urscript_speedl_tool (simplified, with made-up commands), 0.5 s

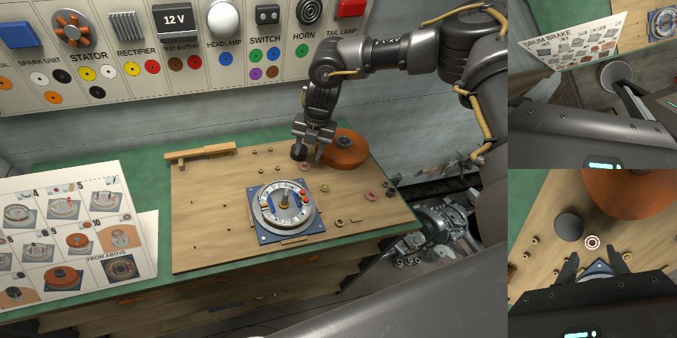R 162 542 510, 0 100 -1, 93 0 -38, 51. L -426 134 123, 9 97 20, 96 -4 -26, 110. Base. Head -18 50. Camera 631, 0 77 64, 100 0 0

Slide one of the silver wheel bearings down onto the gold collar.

right: speedl(in_tool([0.000, 0.000, 0.026, 0.00, 0.00, 0.00]), a=5)
right: rq_move(136)
left: speedl(in_tool([0.000, 0.000, 0.000, 0.00, 0.00, 0.00]), a=5)
left: rq_move(0)
set_base([0.000, 0.000, 0.000])
set_head([0.00, 0.00])
